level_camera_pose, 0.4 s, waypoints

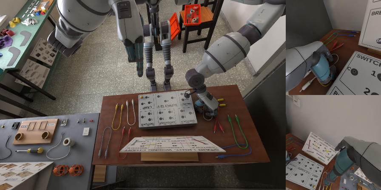R -62 317 331, 0 100 0, 3 0 -100, 83, tips 21 -14 152, 22 126 154, 8 54 93. L 246 800 295, -9 98 -18, -87 1 50, 7, tips 24 -38 133, 27 -78 135, 8 -54 93. Base. Camera 799, -14 86 49, 99 16 0
R484579333500600500503500400083t500500500i500500500m500500500 L561700324491598482413501550007t500500500i500500500m500500500 B500500500

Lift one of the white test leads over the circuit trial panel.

R484579333500600500503500400084i500504498 L562700324491598482413501550001t500496500i500505500m500500499
